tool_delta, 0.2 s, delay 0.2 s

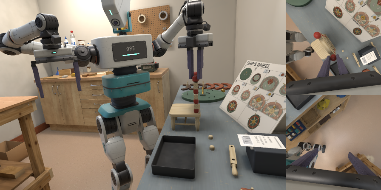R -342 146 728, 0 100 0, -87 0 -49, 128. L 209 142 777, 0 100 0, 75 0 -66, 26. Base. Camera 392, -2 25 97, 100 9 0

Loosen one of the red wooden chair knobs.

R500500500 L500500500500500499515 B500500500
